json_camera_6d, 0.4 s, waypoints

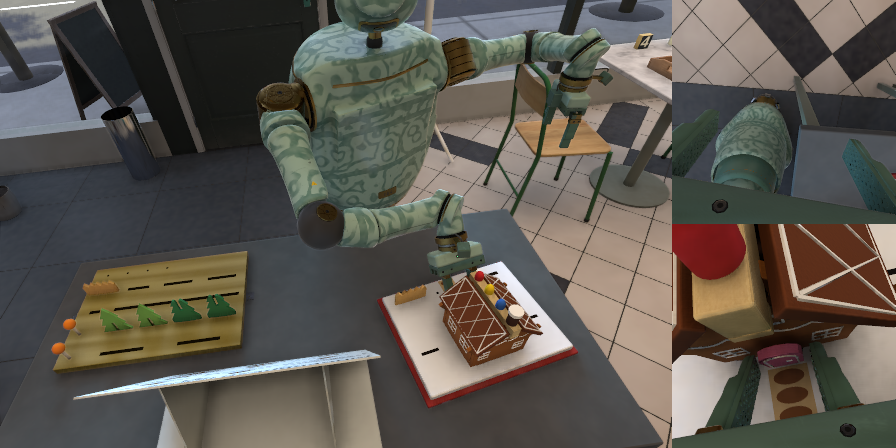R 288 169 858, 24 96 11, -95 26 -17, 45. L 587 -248 1023, 7 72 69, -4 69 -72, 110. Base. Camera 763, -7 -72 -69
{"right": {"position": [0.288, 0.169, 0.858], "rotation": [0.196, 0.060, -0.979, -0.951, 0.255, -0.175], "gripper": 0.045}, "left": {"position": [0.587, -0.248, 1.023], "rotation": [0.997, -0.022, -0.073, -0.038, 0.692, -0.721], "gripper": 0.110}, "base": [0.000, 0.000, 0.000]}

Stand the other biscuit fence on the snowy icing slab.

{"right": {"position": [0.278, 0.129, 0.850], "rotation": [0.196, 0.061, -0.979, -0.951, 0.255, -0.175], "gripper": 0.045}, "left": {"position": [0.587, -0.248, 1.023], "rotation": [0.997, -0.022, -0.073, -0.038, 0.692, -0.721], "gripper": 0.110}, "base": [0.000, 0.000, 0.000]}
